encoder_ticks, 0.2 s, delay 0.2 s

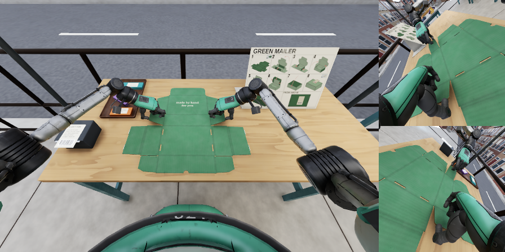R joints 43 26 -30 67 76 -80 -73, 539 -152 37, 1 6 -100, 9 99 6, 30, tips 17 15 107, 16 77 107, 6 43 74, -10 40 66, -21 39 60. L joints 55 38 -57 66 100 -67 -74, 542 173 39, 2 -7 -100, -9 99 -7, 31, tips 16 -15 107, 16 -78 108, 6 -44 74, -10 -40 66, -21 -39 60. Torso joints 286. Base. Head 0 49. Camera 112 0 552, 60 0 -80, 0 -100 0
2534,2341,1705,2815,2908,1142,1219,30,17,15,107,16,77,107,6,43,74,-10,40,66,-21,39,60,2675,2484,1394,2802,3181,1288,1200,31,16,-15,107,16,-78,108,6,-44,74,-10,-40,66,-21,-39,60,286,0,0,2048,2047,2601

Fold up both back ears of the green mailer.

2539,2358,1716,2840,2919,1118,1234,27,15,18,106,16,77,107,6,43,74,-10,40,65,-21,39,59,2687,2473,1392,2835,3169,1283,1248,27,16,-18,106,16,-78,108,6,-43,74,-10,-41,66,-21,-39,60,285,0,0,2048,2046,2601
